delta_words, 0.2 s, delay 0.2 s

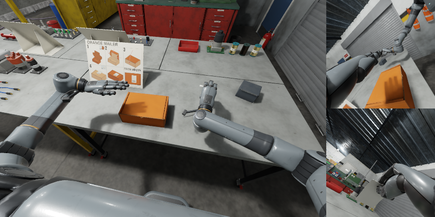R 234 463 513, 31 37 87, 14 -93 34, 0, tips 17 44 122, 24 56 124, 6 59 123, -13 54 120. L -247 472 439, 55 83 -3, -83 54 -16, 27, tips 58 -103 74, 33 -143 96, 6 -150 106, -21 -141 101. Base. Camera 653, 0 78 62, 100 0 0

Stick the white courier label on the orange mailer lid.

R left 118 down 2 near 10 tipnear 1 ccw 4 tipright 1t500505498i499496499m500496498r500500500 L right 1 down 22 away 41 tipaway 1 cw 3 tipleft 5 close 1i500500500m500497496r500497496 B500500500
